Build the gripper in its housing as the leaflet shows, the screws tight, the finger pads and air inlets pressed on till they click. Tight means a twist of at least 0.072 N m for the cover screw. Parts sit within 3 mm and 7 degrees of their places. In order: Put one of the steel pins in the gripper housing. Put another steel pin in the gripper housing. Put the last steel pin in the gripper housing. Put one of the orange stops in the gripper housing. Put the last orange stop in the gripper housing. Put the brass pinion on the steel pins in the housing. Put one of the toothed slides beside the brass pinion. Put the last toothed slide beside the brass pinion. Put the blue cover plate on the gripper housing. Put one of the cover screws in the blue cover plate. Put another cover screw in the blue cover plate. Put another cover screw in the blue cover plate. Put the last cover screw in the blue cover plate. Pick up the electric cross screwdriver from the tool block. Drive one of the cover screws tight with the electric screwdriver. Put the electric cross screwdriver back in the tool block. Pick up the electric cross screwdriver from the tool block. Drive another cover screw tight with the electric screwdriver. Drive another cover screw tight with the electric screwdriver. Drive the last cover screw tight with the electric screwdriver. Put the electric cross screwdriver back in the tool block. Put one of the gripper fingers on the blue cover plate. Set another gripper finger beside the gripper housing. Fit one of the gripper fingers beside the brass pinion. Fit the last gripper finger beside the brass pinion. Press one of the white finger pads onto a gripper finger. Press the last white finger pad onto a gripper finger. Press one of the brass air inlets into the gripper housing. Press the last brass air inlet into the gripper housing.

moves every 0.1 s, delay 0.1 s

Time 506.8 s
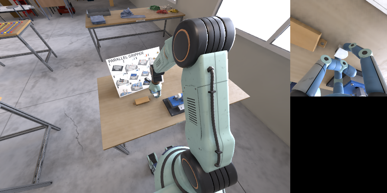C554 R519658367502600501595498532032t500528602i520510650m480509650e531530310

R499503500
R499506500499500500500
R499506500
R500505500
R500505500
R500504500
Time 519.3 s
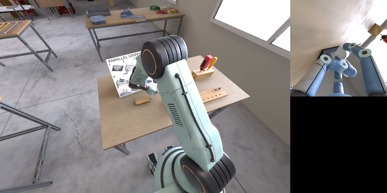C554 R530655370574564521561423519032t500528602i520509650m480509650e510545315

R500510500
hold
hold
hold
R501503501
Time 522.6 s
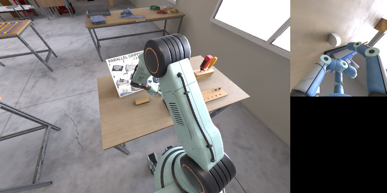C554 R533652366568573509573432500043t500528602i526515647m474515647e516539313

R507492492507532519500
R504492496508532518500
R501492499508531518500
R499491503509531518500
R498490507510532517500
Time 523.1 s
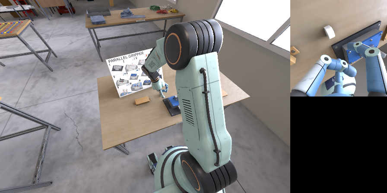C554 R534648364537592490575464444043t500528602i526515647m474515647e529530310

R498490511510532517500
R499490515511531517500
R500491517510528515500
R501494516509524513500
R501500512506516509500
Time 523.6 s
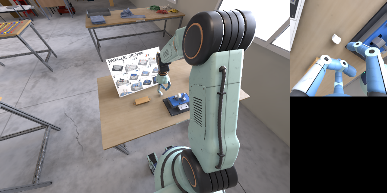C554 R533643372505600497538495408043t500528602i526515647m474515647e538526307

R501505507504509505500
R500504503502504502500
R500501500
hold
hold
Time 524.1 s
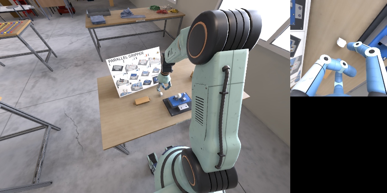C554 R533645374500600500530500405043t500528602i526515647m474515647e539526307

Rt500489518i496498500m504498500
Rt500456540i506504500m494504500
Rt500430541i517510500m483510500
Rt500431526i524514501m476514501
Rt500443509i529517500m468518500
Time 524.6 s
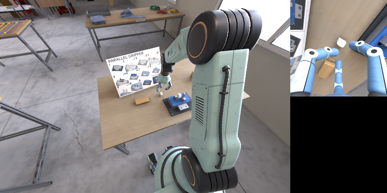C554 R533645374500600500530500405052t500478644i535520647m466520647e539526307

Rt500451501i529517500m471517500
Rt500467499
Rt500481497m489506499
Rt500496499i507504499m494504499
Rt500499500i504502499m496502499
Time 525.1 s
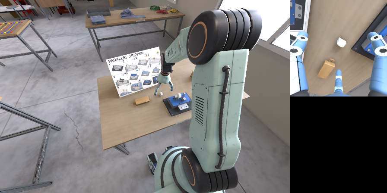C554 R533645374500600500530500405142t500418647i569540648m431540647e539526307

hold
Rt500507500i494497500m506496500
Rt500512500i490494500m510494500
Rt500511500m510494500
Rt500509499i492495499m509495499
Rt500506499i491495499m509495499
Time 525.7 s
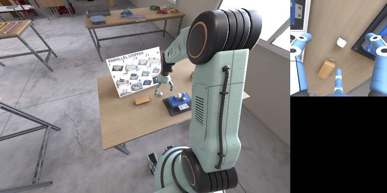C554 R533645374500600500531500405124t500429647i561535647m439535647e539526307

Rt500505500i491495500m510495500
Rt500506500i490494500m511494500
Rt500507500i490494500m511494500
Rt500508500i490494500m510494500
Rt500508500i490494500m511494500
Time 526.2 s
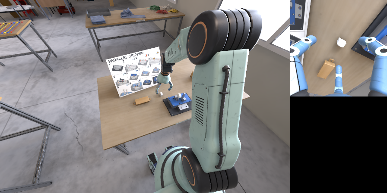C554 R533645374500600500531500405099t500438647i549528647m453527646e539526307

Rt500508500i490494500m510494500
Rt500508500i490494500m510494500
Rt500509500i489494500m510494500
Rt500511500i489494500m510494500
Rt500512500i490494500m505497500
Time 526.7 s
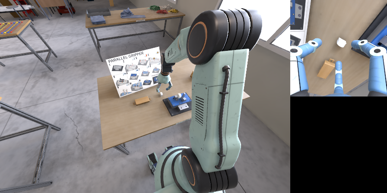C554 R533645374500600500531500405068t500451647i534520647m467519647e539526307

Rt500512500i495497500m504498500
Rt500512500i496498500m503498500
Rt500505499i493496498m507496498
Rt500517494i476486489m524486489
Rt500506498i493496497m507496498
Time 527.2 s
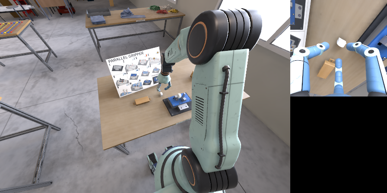C554 R533645374500600500531500405040t500468646i522513646m477513646e539526307

Rt500518494i483490491m517490491
Rt500495504i514508506m487507506
R500501500t500494503
hold
Ri507504502m493504502
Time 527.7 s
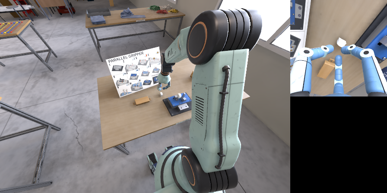C554 R533645374500600500531500405032t500474646i520512646m480511646e539526307

R500501500
hold
R500502500
hold
R500502500
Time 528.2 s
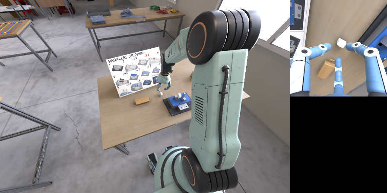C554 R533645374500600500531500405040t500472646i524514647m476514647e539527308

R500502500
R500503500
R500503500
R500503500
R500502500
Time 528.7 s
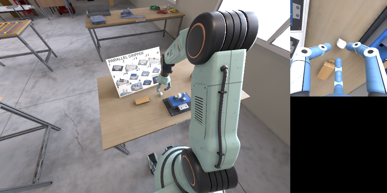C554 R533647374500600500531500405040t500472646i524514647m476514647e539527308

R500502500
R500503500
R500503500
R500502500
R500502500
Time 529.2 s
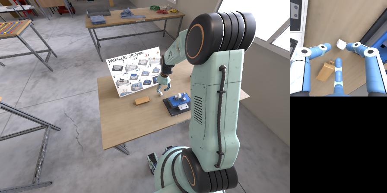C554 R533648374500600500531500405040t500472646i524514647m476514647e539528309

R500503500
R500503500
R500502500
R500502500
R500502500
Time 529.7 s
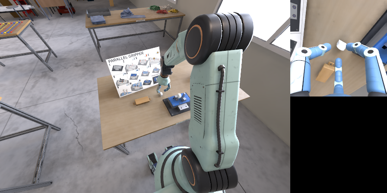C554 R533650374500600500531500405040t500472646i524514647m476514647e539528310

R500502500
R500502500
R500502500
hold
R500501500
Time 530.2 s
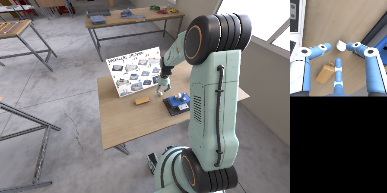C554 R533651374500600500531500405040t500472646i524514647m476514647e539529310

hold
hold
hold
R500501500
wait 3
R500504500500499500500
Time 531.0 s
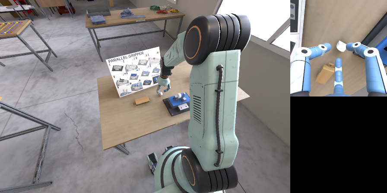C554 R533651374500600500531500405040t500472646i524514647m476514647e539529310

R500509499499498500500
R500514499499498500500
R501517499
R501515499500499500500
R500511500
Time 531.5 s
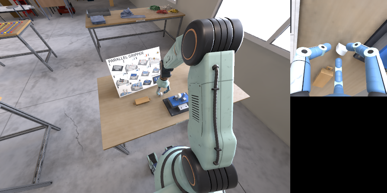C554 R533658373500600499533499406040t500472646i524514647m476514647e538533314

hold
R500502500
hold
hold
Rt500510500i491495500m509495500
Rt500511500i488493501m512494501
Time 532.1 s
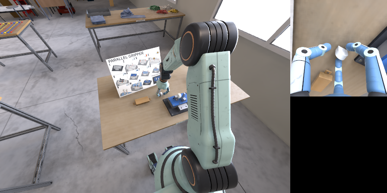C554 R533660373500600499533499406037t500473646i523513647m477513647e538533315

Ri488493501m512493501
Rt500504500i490494499m510494499
Ri492496498m508495498
Ri488494496m513494496
Ri487495495m517494494
